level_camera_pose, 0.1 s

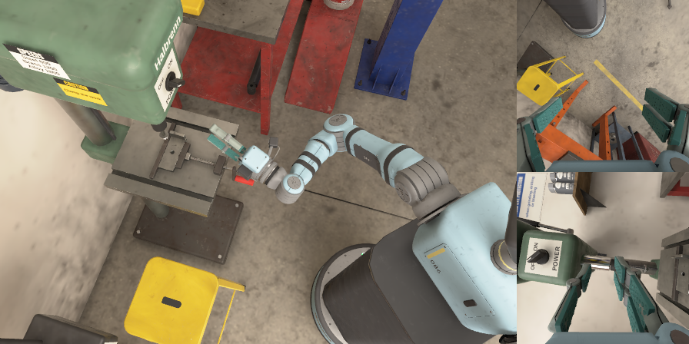R -108 949 480, -79 -14 59, -6 99 14, 38. L 109 941 -296, 0 100 0, 47 0 -88, 120. Camera 2156, 0 93 37, 100 0 0
R473737370421486559494599514038 L527735176500600500547500412120

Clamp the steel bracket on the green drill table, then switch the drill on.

R470723370421490561481598491038
